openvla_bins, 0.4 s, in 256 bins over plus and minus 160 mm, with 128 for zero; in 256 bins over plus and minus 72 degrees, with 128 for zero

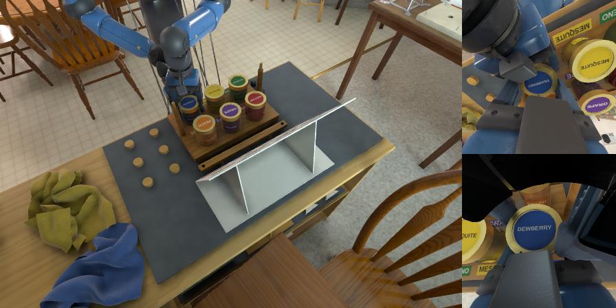R -141 -144 887, 48 87 15, -82 50 -29, 73. L -144 -176 841, 3 55 83, 100 2 -5, 71. Base. Camera 723, -4 -54 -84

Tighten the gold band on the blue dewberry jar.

128 128 128 128 128 128 170 126 128 127 128 126 127 166 128 128 128
